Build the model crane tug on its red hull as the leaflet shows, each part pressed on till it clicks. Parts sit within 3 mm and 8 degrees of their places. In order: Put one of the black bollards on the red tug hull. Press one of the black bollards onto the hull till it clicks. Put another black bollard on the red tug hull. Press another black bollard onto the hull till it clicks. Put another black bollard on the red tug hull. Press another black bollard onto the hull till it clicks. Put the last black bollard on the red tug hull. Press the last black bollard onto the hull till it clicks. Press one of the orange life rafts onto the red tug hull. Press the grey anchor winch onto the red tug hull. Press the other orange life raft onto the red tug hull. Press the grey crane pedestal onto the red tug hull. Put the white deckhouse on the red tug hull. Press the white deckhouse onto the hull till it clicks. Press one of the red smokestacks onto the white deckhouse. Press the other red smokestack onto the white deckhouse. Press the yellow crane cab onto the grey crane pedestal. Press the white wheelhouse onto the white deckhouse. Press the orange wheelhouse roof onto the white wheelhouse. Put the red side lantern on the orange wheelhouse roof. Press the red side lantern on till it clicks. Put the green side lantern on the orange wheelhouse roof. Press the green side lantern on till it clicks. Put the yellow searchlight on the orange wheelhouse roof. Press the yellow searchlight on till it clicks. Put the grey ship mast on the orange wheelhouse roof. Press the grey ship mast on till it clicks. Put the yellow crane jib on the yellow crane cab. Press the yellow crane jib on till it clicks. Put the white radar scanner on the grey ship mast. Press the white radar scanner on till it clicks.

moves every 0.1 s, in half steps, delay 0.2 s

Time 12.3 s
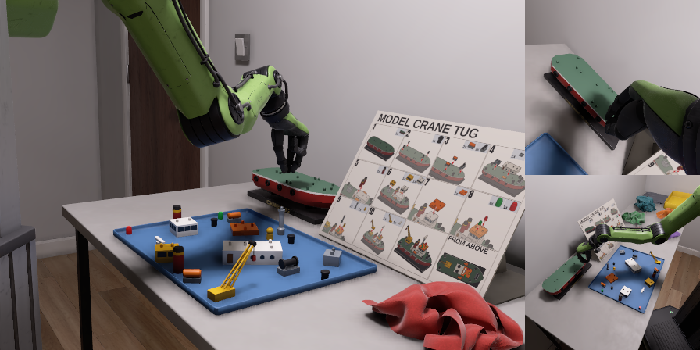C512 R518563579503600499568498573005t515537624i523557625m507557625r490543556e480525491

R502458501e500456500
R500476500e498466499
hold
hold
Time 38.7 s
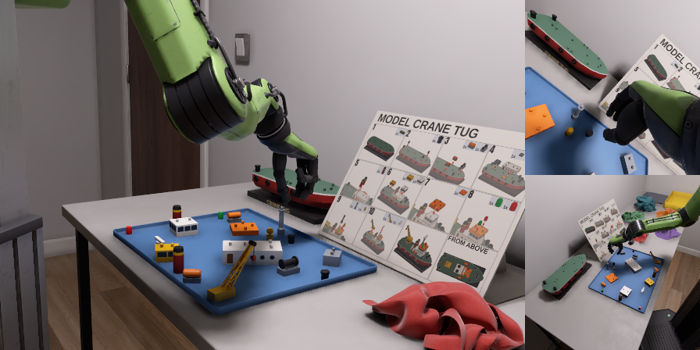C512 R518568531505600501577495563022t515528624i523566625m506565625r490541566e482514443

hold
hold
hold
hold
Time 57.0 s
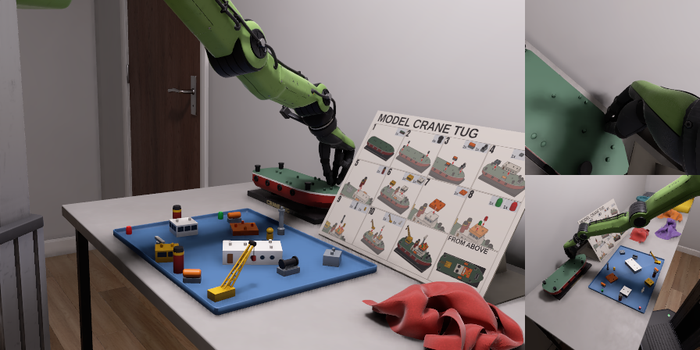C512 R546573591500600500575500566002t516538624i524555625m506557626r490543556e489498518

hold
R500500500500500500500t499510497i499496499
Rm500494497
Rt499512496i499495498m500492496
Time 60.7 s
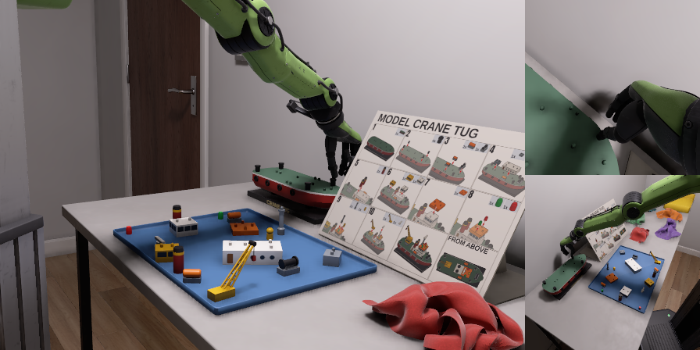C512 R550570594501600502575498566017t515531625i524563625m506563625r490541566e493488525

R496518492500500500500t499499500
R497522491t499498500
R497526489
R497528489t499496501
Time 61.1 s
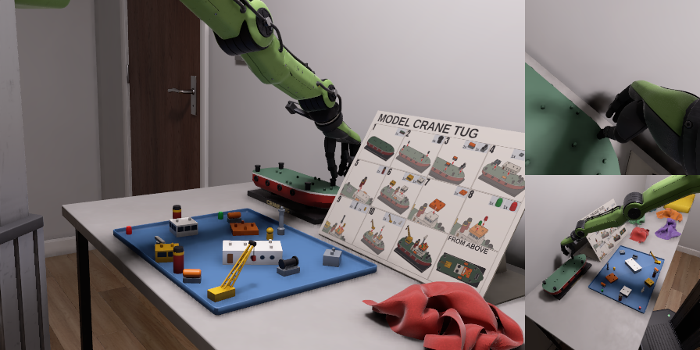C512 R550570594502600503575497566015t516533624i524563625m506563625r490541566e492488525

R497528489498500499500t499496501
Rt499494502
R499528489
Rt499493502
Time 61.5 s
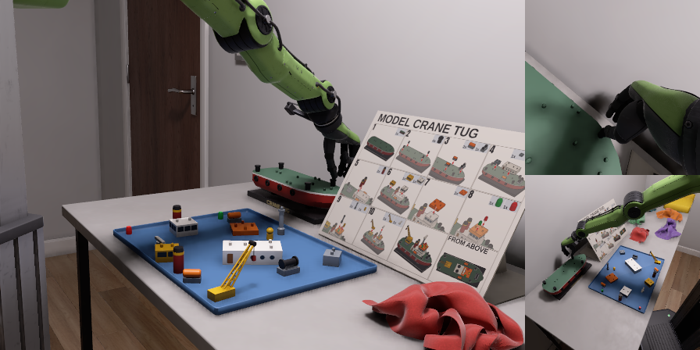C512 R550570594502600504575496566014t515534623i524563625m506563625r490541566e492488525

Rt499493502
Rt499492502
R502516494495500503500
R506496502t499491503
R509482505495502503500t499490503
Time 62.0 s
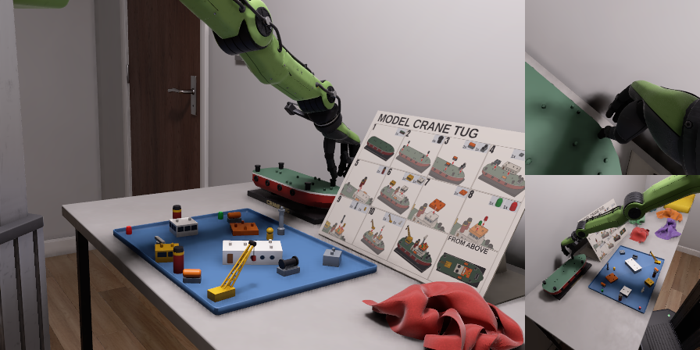C512 R550570594502600504575496566015t515533623i524563625m506563625r490541566e492488525

R504472501496502499500
R499462497t500502499
R497456497499502497500t501505498
R500466500t501506498
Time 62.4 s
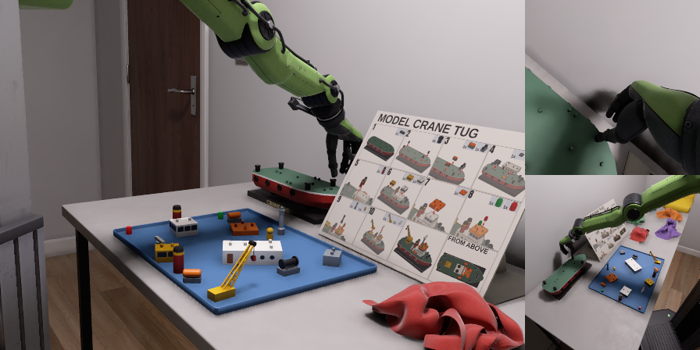C512 R551567595501600500576499566024t514524626i524563625m506563625r490541566e492491523

hold
hold
hold
R498498499
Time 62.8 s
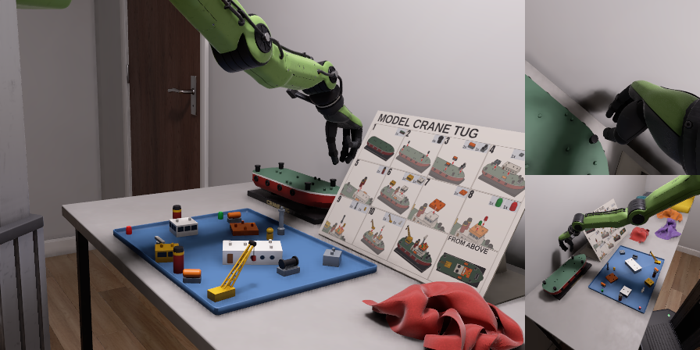C512 R550561594502600500576499565018t515530624i524563625m506563625r490541566e491495519

B496500506
B488500519
R498500499 B476499539
B466498560
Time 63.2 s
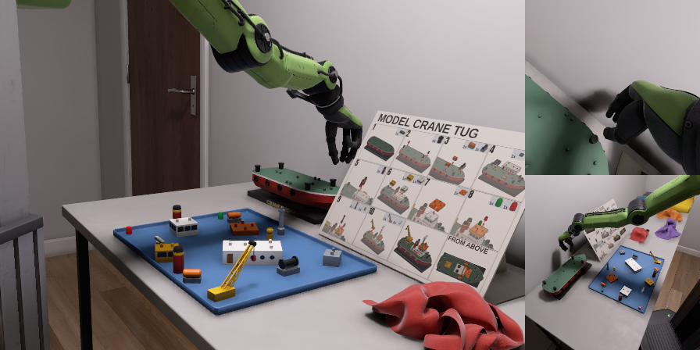C512 R550561594502600500576499565018t515530624i524563625m506563625r490541566e491495518

R492494497 B459497576
R494494500501498498500 B455496582
B453495583
R502502501500500500500 B456495577
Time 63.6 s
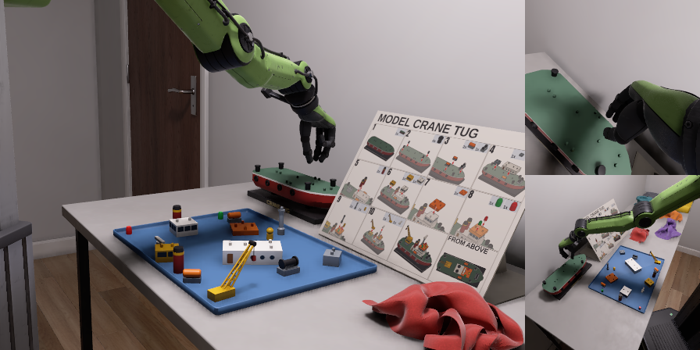C512 R526561600502600500566499575018t515530624i524563625m506563625r490541566e476495517

B463496565
R503502499 B471496549
B482497531
R502504504
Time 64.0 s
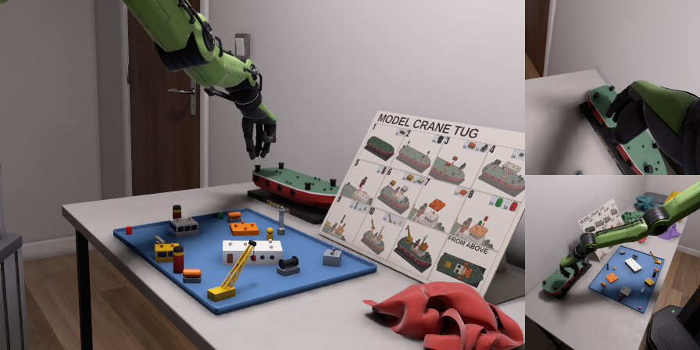C512 R496561605502600500551499586018t515530624i524563625m506563625r490541566e464495515

R505504504
hold
R500500500
hold
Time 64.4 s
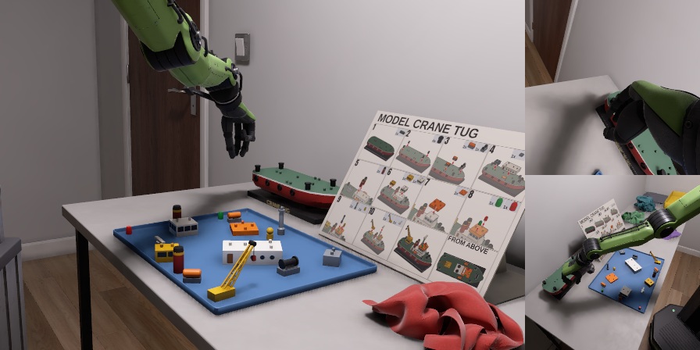C512 R487561606502600500546499589018t515530624i524563625m506563625r490541566e460495514

hold
hold
hold
hold
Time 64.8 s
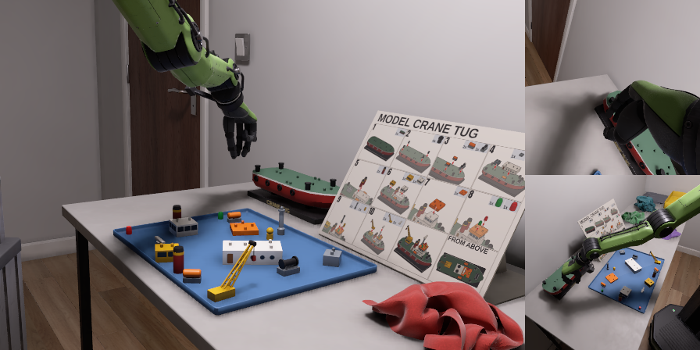C512 R488561606502600501547499588018t515530624i524563625m506563625r490541566e461496514

hold
R511502478498504499500t500499500i500501500m500501500 B500500500
R526506456499506494500
R547512437506506489500
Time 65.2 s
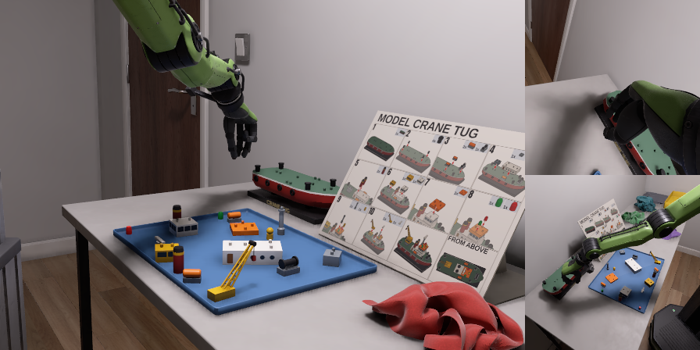C512 R488561606502600500547499588018t515530624i524563625m506563625r490541566e461497513

R557512425514504486500
R556514411516502484500
R543514401516498484500
R530512395511492486500
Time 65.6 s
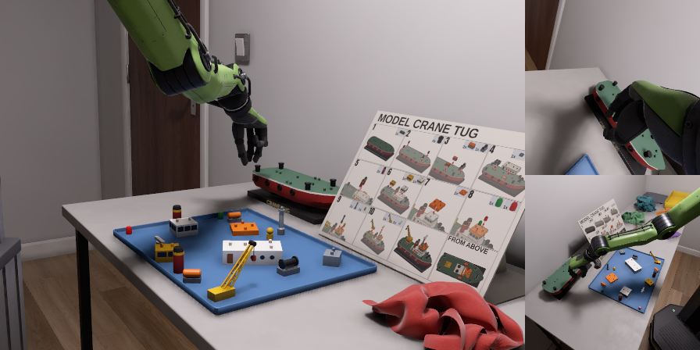C512 R498563592510599506550490586019t515529624i524564625m506564625r490541566e470509493

R517512392509488486500
R503512390506486489500
R493512390504484493500
R480510392501480496500
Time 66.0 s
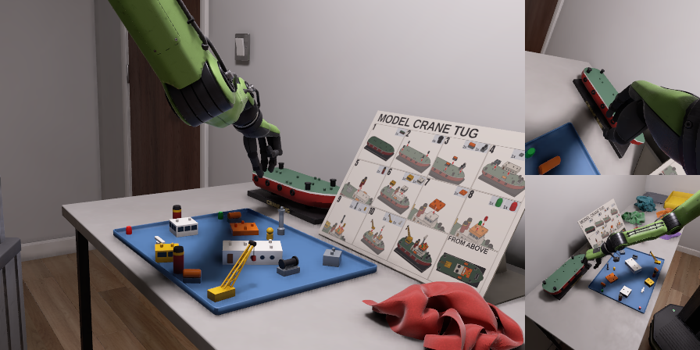C512 R504565574518597514544479587019t515529624i524564625m506564625r490541566e478514472

R472508393498478496500
R463508394496478499500
R458510397493478502500
R455510398492478504500
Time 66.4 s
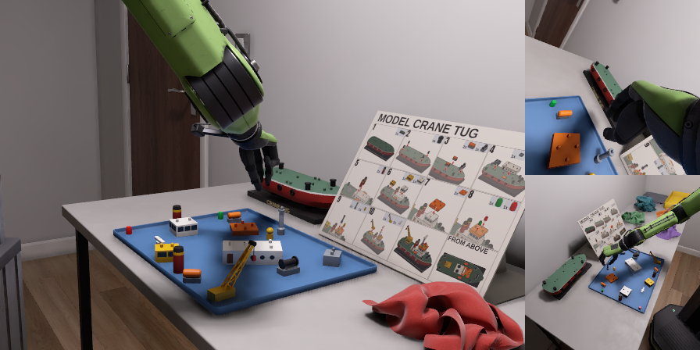C512 R500567548520596518529477593019t515529624i524564625m506564625r490541566e490507443

R454508399491478505500
R451508399488478505500
R452506398486480507500
R452506398485480508500
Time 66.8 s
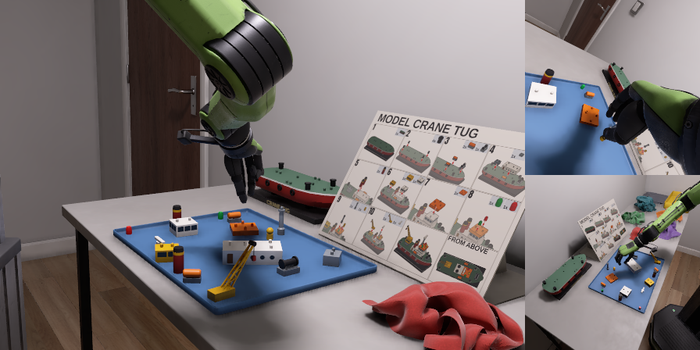C512 R492568530515598515515482597019t515529624i524564625m506564625r490541566e496499431

R455504398484482510500
R458504397483484512500
R462504398481486510500
R466508399481488510500
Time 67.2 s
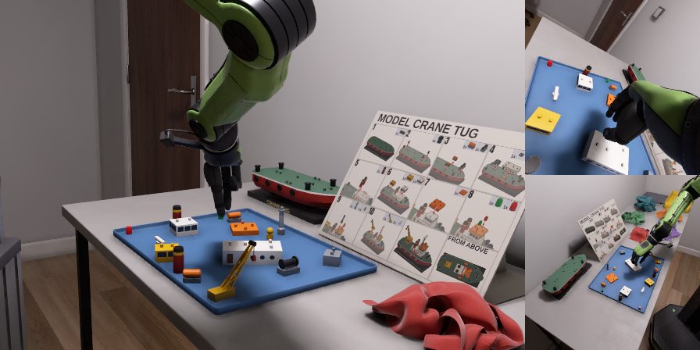C512 R482570509508599507502493600019t515529624i524564625m506564625r490541566e501487422

R468512404482492509500
R476520426490500510500
R484526450496508507500
R492520475499508504500
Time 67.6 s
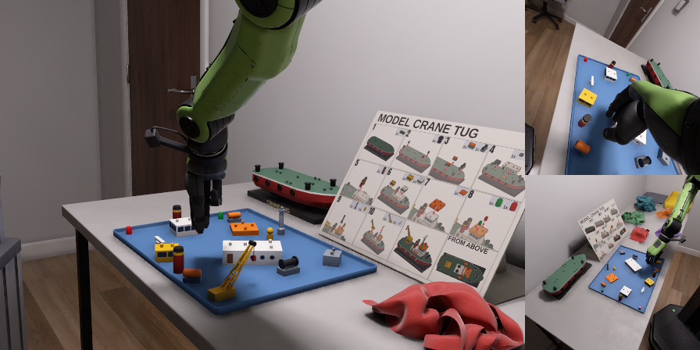C512 R474572488501600495493506600019t515529624i524564625m506564625r490541566e504477415

hold
R500500500
hold
R501504498
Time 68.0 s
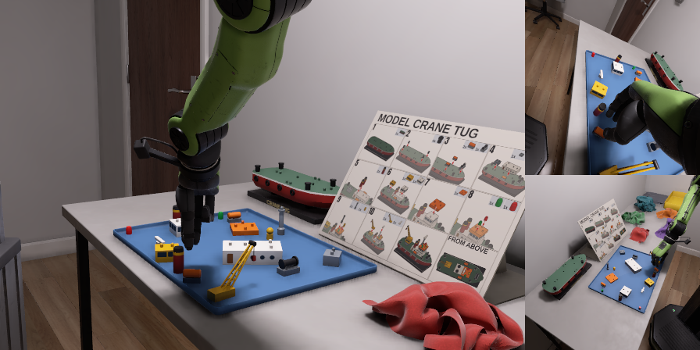C512 R472575482497600493497507600019t515529624i524564625m506564625r490541566e499479409

R503526497504502498500
R505548497510504498500
R503556497510504498500
R501552498508502496500
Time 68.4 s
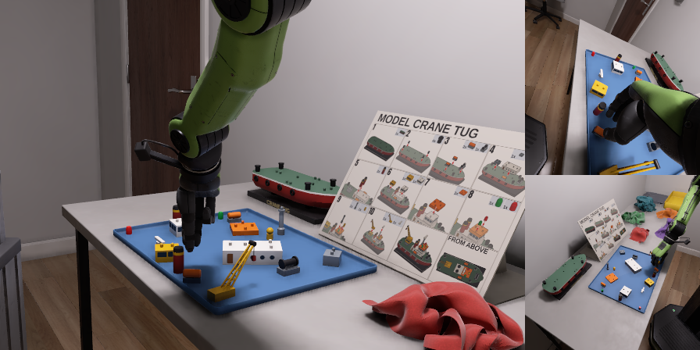C512 R472577482498600494498506600019t515529624i524564625m506564625r490541566e497481408

R500542500505502497500
R500528500
R498514499
hold
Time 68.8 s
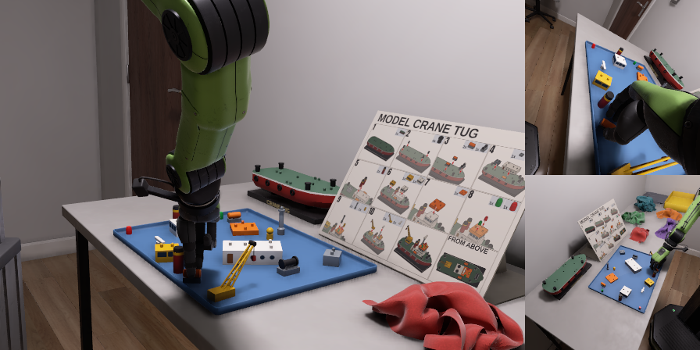C512 R473588481500600500500500600019t515529624i524564625m506564625r490541566e486491404

R500500500500500500500
hold
Rt500504500i500497500m500496500
Ri500496500m500495500
Rt500504500m500495500
